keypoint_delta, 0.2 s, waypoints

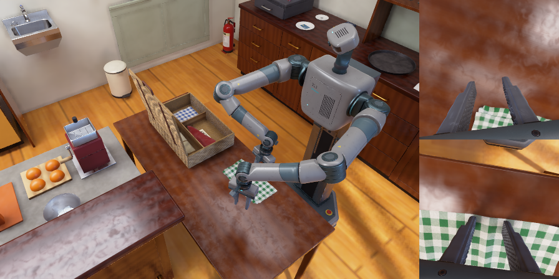R 255 1388 1084, -14 98 -10, 58 0 -82, 46. L 138 1282 817, 1 100 3, -87 -1 50, 46. Base. Camera 1403, -1 71 70, 100 1 0

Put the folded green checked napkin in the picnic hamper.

R501504501499499501498500501 L500502513500500500500500501 B500500500
